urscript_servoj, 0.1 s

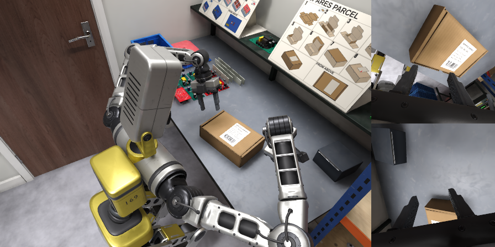R joints 131 67 -99 116 -80 91 -50, 419 -277 181, 42 3 -90, -89 -15 -42, 60. L joints 123 39 -100 101 -47 76 -96, 396 66 162, -7 -43 -90, 42 -83 36, 60. Torso joints 230. Base. Camera -149 -515 876, 41 57 -71, 80 -60 -3
servoj([2.2929, 1.1714, -1.7312, 2.0329, -1.4049, 1.5869, -0.8642]) # right
rq_move(115) # right
servoj([2.1399, 0.6893, -1.7489, 1.7693, -0.8273, 1.3186, -1.6755]) # left
rq_move(116) # left
set_torso([0.230])
set_base([0.000, 0.000, 0.0000])

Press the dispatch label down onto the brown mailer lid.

servoj([2.1645, 0.8022, -1.7469, 1.7656, -0.8109, 1.4182, -1.7504]) # left
set_base([0.000, 0.000, 0.0004])
